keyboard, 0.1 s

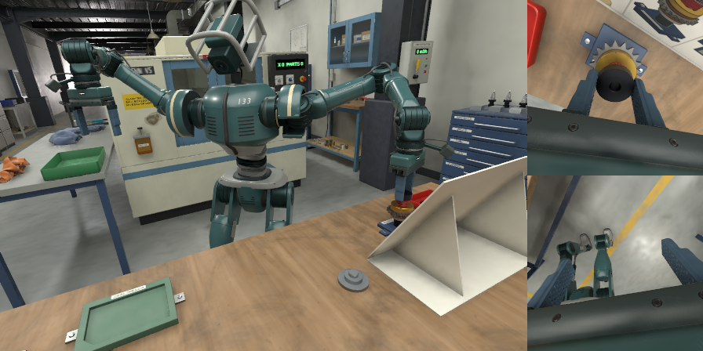R -482 133 782, 0 100 0, -96 0 29, 110. L 375 341 695, 1 100 0, -76 1 -65, 42. Base. Camera 456, -2 36 93, 100 6 0

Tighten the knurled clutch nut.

L> e7 x13
